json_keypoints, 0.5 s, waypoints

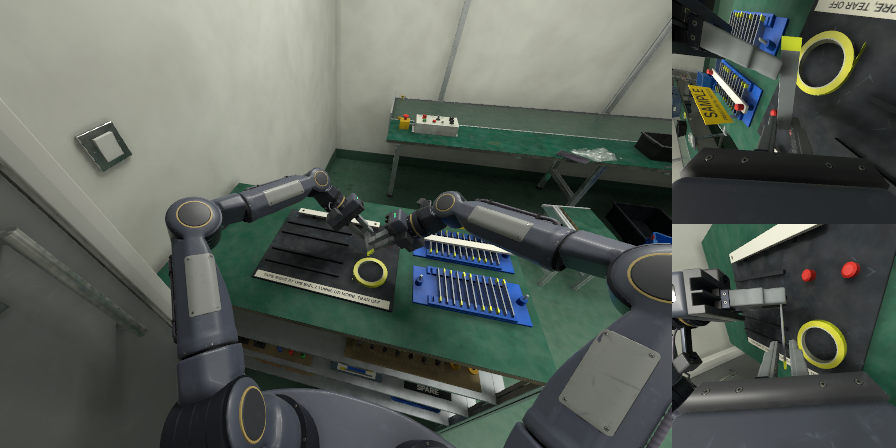R 526 22 110, 0 71 -71, 1 -71 -71, 15. L 589 57 82, 0 -71 -71, -33 67 -67, 19. Base. Camera 54 20 635, 69 17 -70, 24 -97 0
{"right": {"points": [525.4, -62.9, 194.8, 525.4, 34.3, 122.4, 525.8, 9.8, 97.8]}, "left": {"points": [589.2, 141.5, 166.5, 582.6, 69.7, 68.7, 595.3, 43.7, 94.6]}, "base": [0.0, 0.0, 0.000]}

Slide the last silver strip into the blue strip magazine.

{"right": {"points": [525.2, -55.1, 188.5, 526.0, 36.4, 110.3, 526.1, 22.2, 96.2]}, "left": {"points": [589.0, 141.7, 166.9, 580.8, 73.2, 65.8, 596.8, 40.5, 98.4]}, "base": [-0.3, 0.0, 0.000]}
